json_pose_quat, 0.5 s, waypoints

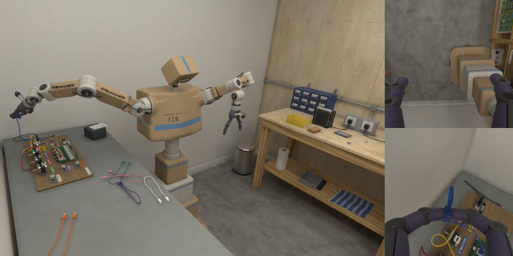R -299 -838 284, -67 -36 -65, -52 85 6, 4, tips 0 -12 129, 0 9 131. L 313 262 195, 0 0 -100, 0 -100 0, 126, tips 0 75 146, 0 -74 147. Base. Camera 1316 -889 814, -72 58 -38, 61 79 6
{"right": {"position": [-0.299, -0.838, 0.284], "rotation": [0.411, 0.256, -0.870, 0.088], "gripper": 0.004, "thumb": [0.000, -0.012, 0.129], "index": [0.000, 0.009, 0.131]}, "left": {"position": [0.313, 0.262, 0.195], "rotation": [0.001, 1.000, 0.001, -0.001], "gripper": 0.126, "thumb": [0.000, 0.075, 0.146], "index": [0.000, -0.074, 0.147]}, "base": [0.000, 0.000, 0.000]}

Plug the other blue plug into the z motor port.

{"right": {"position": [-0.305, -0.780, 0.133], "rotation": [0.456, -0.005, -0.890, -0.007], "gripper": 0.000, "thumb": [0.000, 0.003, 0.119], "index": [0.000, -0.016, 0.110]}, "left": {"rotation": [0.000, 1.000, 0.001, -0.001]}}
